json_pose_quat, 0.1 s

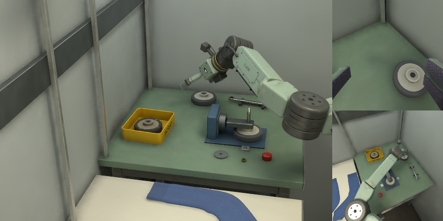R 862 -301 98, 56 -49 -67, -66 -75 0, 112. Camera 726 1209 766, 14 -88 -45, -99 -14 -3
{"arm": {"position": [0.862, -0.301, 0.098], "rotation": [0.141, 0.856, -0.321, 0.379], "gripper": 0.112}}

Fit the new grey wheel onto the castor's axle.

{"arm": {"position": [0.836, -0.336, 0.089], "rotation": [0.165, 0.837, -0.364, 0.373]}}
